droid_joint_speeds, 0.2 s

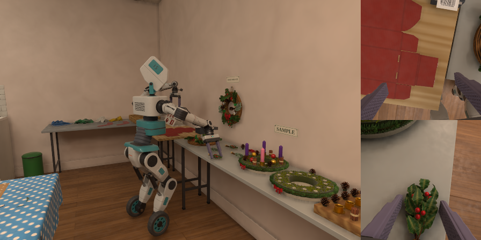R joints 99 113 -122 117 -133 83 -62, 200 -642 20, -12 -49 -87, -97 23 0, 71. L joints 118 36 -95 84 -68 103 -130, 484 194 316, 0 0 -100, 0 -100 0, 128. Torso joints 293. Base. Camera -1055 -1729 535, 63 76 -14, 77 -64 -2

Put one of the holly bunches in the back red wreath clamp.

[-0.01, 0.00, 0.00, -0.01, 0.00, -0.02, -0.01, 0.48, 0.00, 0.00, 0.00, 0.00, 0.00, 0.00, 0.00, 0.00, 0.000, 0.000, 0.000, 0.00]
